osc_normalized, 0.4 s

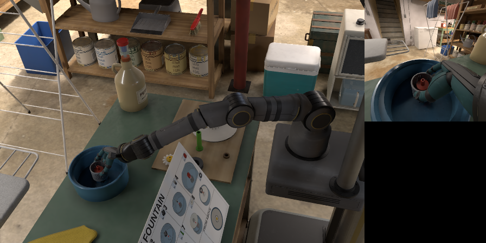R 730 269 68, 50 46 -74, 68 -73 1, 32, tips 12 14 104, 13 80 106, 5 38 52. Base. Camera 151 1020 1063, 25 -70 -67, -96 -28 -6

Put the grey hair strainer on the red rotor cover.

[0.000, -0.003, -0.057, 0.000, 0.000, 0.000, 0.57, 0.009, 0.000, 0.001, -0.001, 0.006, -0.001, 0.000, 0.000, 0.000, 0.000, 0.000, 0.000]
